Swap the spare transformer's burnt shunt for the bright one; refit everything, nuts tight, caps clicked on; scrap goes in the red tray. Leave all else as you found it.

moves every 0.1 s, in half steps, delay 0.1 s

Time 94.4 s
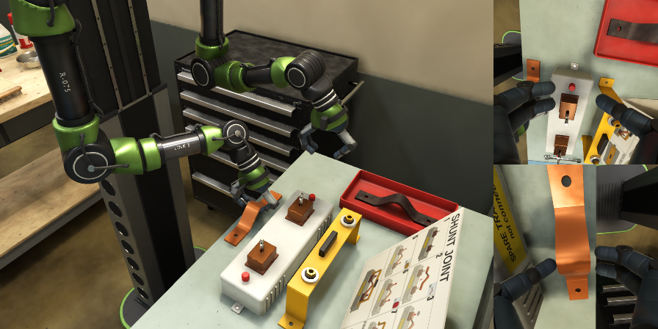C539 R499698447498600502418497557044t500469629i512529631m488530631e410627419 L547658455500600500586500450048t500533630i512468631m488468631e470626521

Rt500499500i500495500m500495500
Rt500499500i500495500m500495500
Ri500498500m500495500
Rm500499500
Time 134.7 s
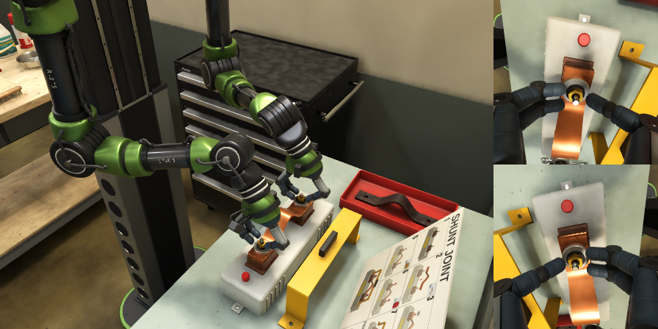C539 R503675395500600500424500565024t500479629i512520631m488520630e406626424 L530675432500600499586500449023t500521629i512481630m488480631e477627518

R500500500500476500500 L501500502500466500500
R501498502500454500500 L501500502500434500500
R498498501499458498500 L500498500500410500500
L497498500500402500500
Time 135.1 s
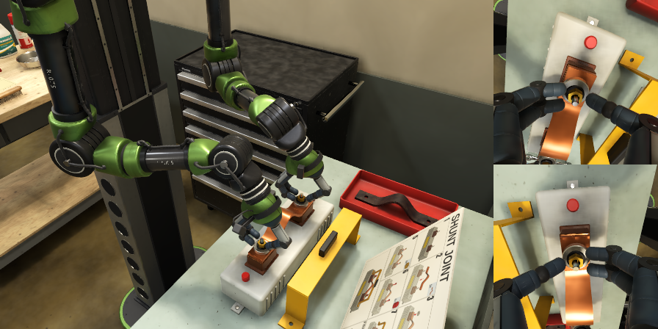C539 R504675395499600500415500552024t500479629i512520631m488520630e405626424 L530675432500600500595500470023t500521629i512481630m488480631e478627517

L497498500502400499500
L498498501502398499500
L500498500502398499500
L500498500500404500500
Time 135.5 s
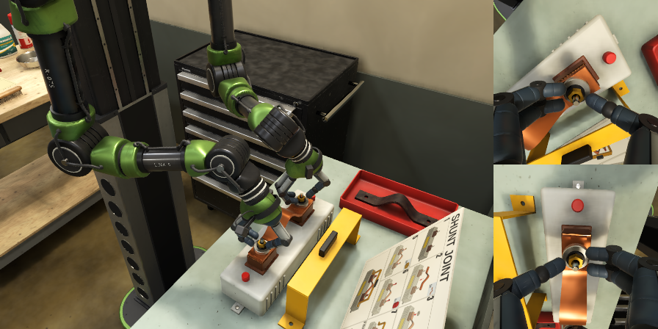C539 R503675395500600500411501547024t500479629i512520631m488520630e404626425 L530675432500600500596500529023t500521629i512481630m488480631e481627508

L500498500500432500500
R498500501 L498500501
hold
hold
